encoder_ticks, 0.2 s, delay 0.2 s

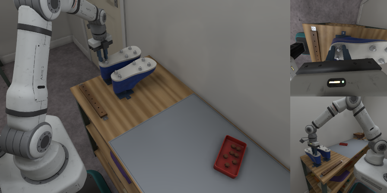R joints -40 32 95 0 53 121, 488 364 153, 0 0 -100, 99 17 0, 24. Torso joints 441. Base. Camera 148 -484 810, 40 55 -73, 82 -57 2
1589,2414,3130,2048,2648,3420,24,441,0,0,2048

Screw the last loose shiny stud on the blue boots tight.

1589,2413,3131,2048,2647,2835,24,441,0,0,2048
